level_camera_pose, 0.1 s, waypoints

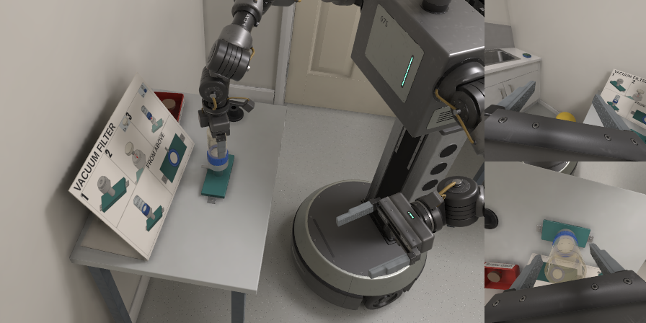R -52 974 878, 0 100 0, 26 0 -97, 90. L 226 769 439, -92 19 -35, -34 7 94, 110. Base. Camera 1133, 1 77 64, 100 -2 0
R487744469500600500526500403090 L557692360408519465466507594110 B500500500

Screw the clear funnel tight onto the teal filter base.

R487727470498600499556500417090
